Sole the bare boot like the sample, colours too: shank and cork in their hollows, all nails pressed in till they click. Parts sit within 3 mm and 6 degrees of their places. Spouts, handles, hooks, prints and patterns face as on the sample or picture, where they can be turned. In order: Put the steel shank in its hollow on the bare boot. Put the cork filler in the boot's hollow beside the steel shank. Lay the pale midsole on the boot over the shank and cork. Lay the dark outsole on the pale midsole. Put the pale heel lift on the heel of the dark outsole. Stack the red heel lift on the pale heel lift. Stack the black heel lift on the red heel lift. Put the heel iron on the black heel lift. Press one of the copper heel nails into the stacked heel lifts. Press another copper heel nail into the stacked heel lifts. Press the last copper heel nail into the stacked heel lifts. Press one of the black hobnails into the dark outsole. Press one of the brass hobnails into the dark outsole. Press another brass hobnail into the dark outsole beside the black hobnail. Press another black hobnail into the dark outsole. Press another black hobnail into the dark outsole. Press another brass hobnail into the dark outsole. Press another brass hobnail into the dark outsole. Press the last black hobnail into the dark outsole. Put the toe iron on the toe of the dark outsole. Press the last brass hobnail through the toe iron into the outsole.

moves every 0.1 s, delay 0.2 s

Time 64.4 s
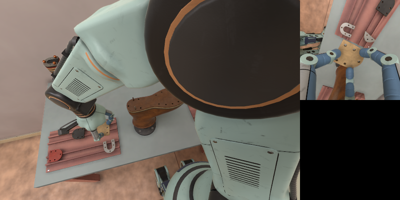C560 R458630298500600500481500598044t500471646i526515647m473515647e521511273 E486560

R512483508500481500500
R512484508500481499500
R512485508500481499500
R512485508500482500500
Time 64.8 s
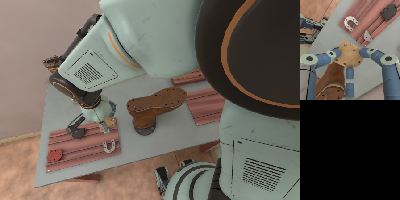C560 R463622301499600500454500589044t500471646i526515647m473515647e528508271 E486560

R512486508500482500500
R512487508500481500500
R512488508500481500500
R512489508500482499500
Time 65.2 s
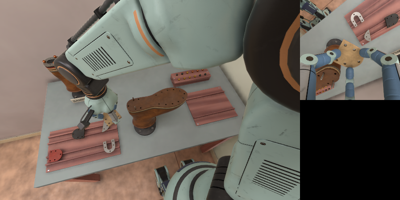C560 R469615305500600500431500573044t500471646i526515647m473515647e534506269 E486560

R513489508500481499500
R513490508500481500500
R512492508500482500500
R512494508500482500500
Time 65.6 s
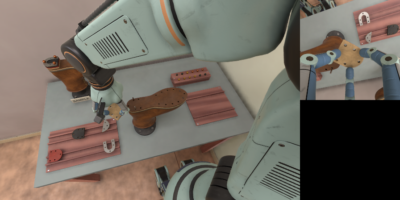C560 R474610308500600500413500550044t500471646i526515647m473515647e538504268 E486560

R512495508500481500500
R513497508500481500500
R513498508500481500500
R513501508501481500500
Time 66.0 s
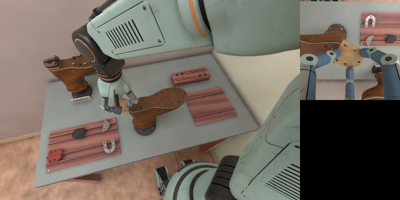C560 R480607312500600500403500524044t500471646i526515647m473515647e542503266 E486560

R513503508501481500500
R512505508500483499500
R510507507500485499500
R508508505500489500500
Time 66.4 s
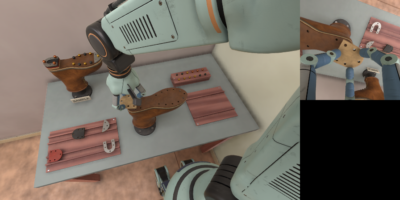C560 R485607315500600500400500495044t500471646i526515647m473515647e544503266 E486560

R505506503500493500500
R503503502500496500500
hold
hold
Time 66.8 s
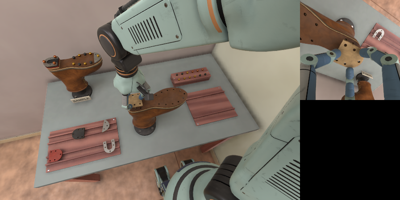C560 R489610318500600500403500477044t500471646i526515647m473515647e544503267 E486560

hold
R499501500
R498503500
R498505500
R499505500
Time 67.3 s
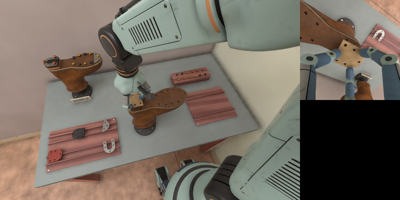C560 R489611318500600500403500476044t500471646i526515647m473515647e544503267 E486560

R500505500
R500506500
R500506500
R500505500
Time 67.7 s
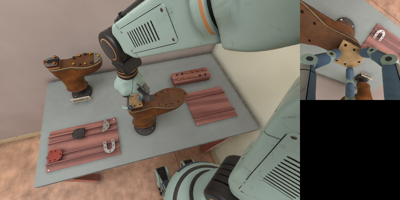C560 R489613318500600500403500476044t500471646i526515647m473515647e543504268 E486560

R500505500
R500505500
R500505500
R500505500
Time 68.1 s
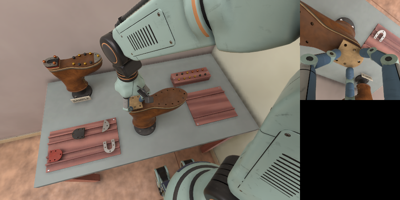C560 R489616318500600500403500476044t500471646i526515647m473515647e541504269 E486560

R500505500
R500504500
hold
hold
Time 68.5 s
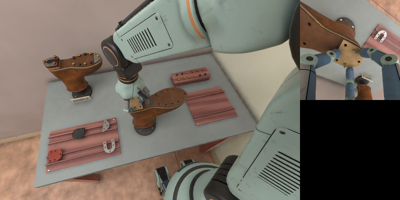C560 R489618318500600500403500476044t500471646i526515647m473515647e541504270 E486560

hold
Rt500507497i488494495m512494495
Rt500500499i496499498m504498498
Rt500493501i504503500m496503500
Rt500491501i506504500m494504500
Ri508505501m493505501
Ri504503500m496503500
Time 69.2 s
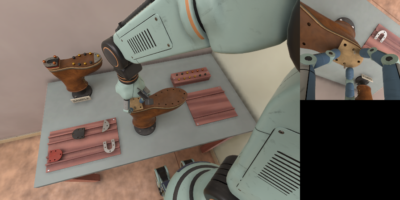C560 R489618318500600500403500476047t500468646i527515646m473515646e541504270 E486560

Rt500499500
hold
hold
R497494499500499500500t500498500i502501500m498501500
R491488497500497500500
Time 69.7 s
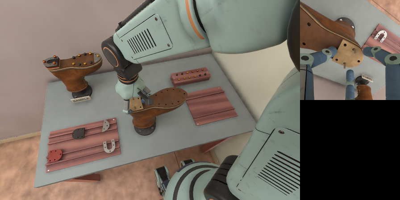C560 R489618318500600500403500476059t500462647i532519647m468519646e541504270 E486560

R480486492500494500500
R469487487500491500500i501500500
R460494485500488500500
R455502483500487500500
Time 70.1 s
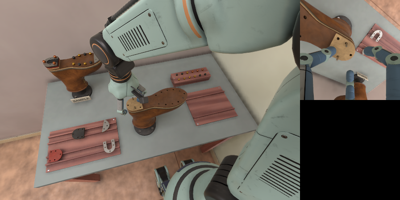C560 R482613315500600500405500470063t500460647i534520647m466520646e540504269 E486560

R454509482500487500500
R455513482500488501500
R455517482500488501500
R456519483500488501500
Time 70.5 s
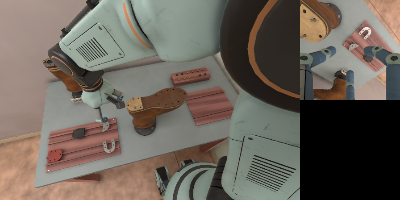C560 R461616307501600500413501450063t500460647i534520647m466520646e527509272 E486560

R456521483499488501500
R457523483499489501500
R458524484500489501500
R458525484500489501500
